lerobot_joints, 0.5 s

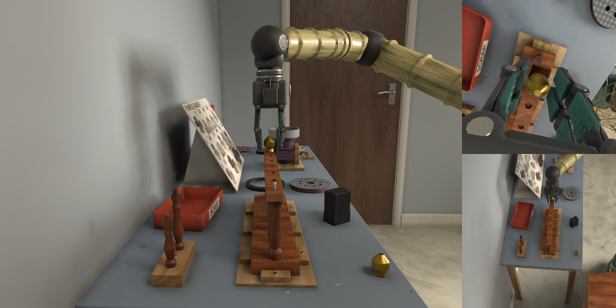R joints 128 45 63 102 116 87 139, 724 -221 176, 0 0 -100, -100 -1 0, 36. Torso joints 439. Camera 759 612 321, 7 -98 -21, -100 -7 -3
{"j1.pos": 128.4, "j2.pos": 44.9, "j3.pos": 63.1, "j4.pos": 101.7, "j5.pos": 115.9, "j6.pos": 86.7, "j7.pos": 138.9, "grip.pos": 32, "t1.pos": 439.5}

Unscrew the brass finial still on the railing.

{"j1.pos": 130.6, "j2.pos": 43.9, "j3.pos": 60.0, "j4.pos": 101.6, "j5.pos": 117.3, "j6.pos": 85.1, "j7.pos": 164.0, "grip.pos": 17, "t1.pos": 440.0}
